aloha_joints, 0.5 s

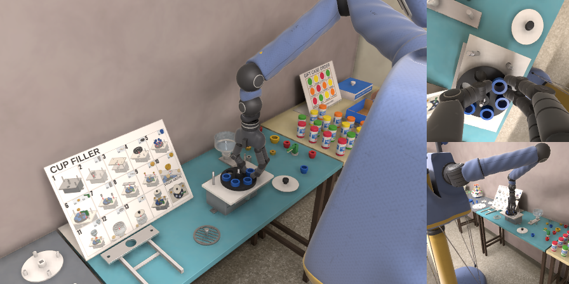R joints 106 36 -126 121 -63 -1 -27, 620 -188 144, -2 -2 -100, -95 -30 2, 20, tips 0 -22 176, 15 22 178, -15 21 178. Torso joints 796. Base. Camera -128 696 961, 62 -59 -52, -69 -72 -1
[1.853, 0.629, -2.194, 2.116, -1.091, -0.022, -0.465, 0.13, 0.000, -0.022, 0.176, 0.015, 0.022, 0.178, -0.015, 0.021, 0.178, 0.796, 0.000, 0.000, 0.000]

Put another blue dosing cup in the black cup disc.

[1.853, 0.628, -2.193, 2.117, -1.092, -0.022, -0.463, 0.18, 0.000, -0.026, 0.177, 0.015, 0.026, 0.178, -0.015, 0.025, 0.178, 0.796, 0.000, 0.000, 0.000]
